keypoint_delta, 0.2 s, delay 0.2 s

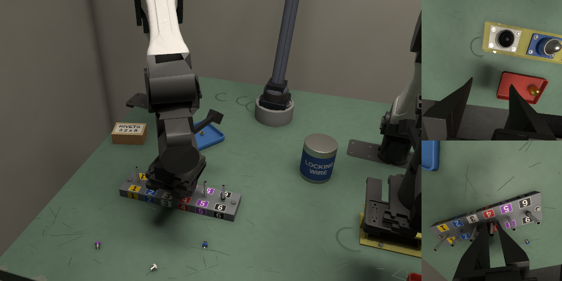R -42 535 590, -1 100 1, 91 1 -41, 21. L 290 457 424, 0 100 4, 94 1 -34, 75. Camera 577, 0 59 81, 100 0 0

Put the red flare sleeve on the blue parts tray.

R500507501504500497496500501 L500500500
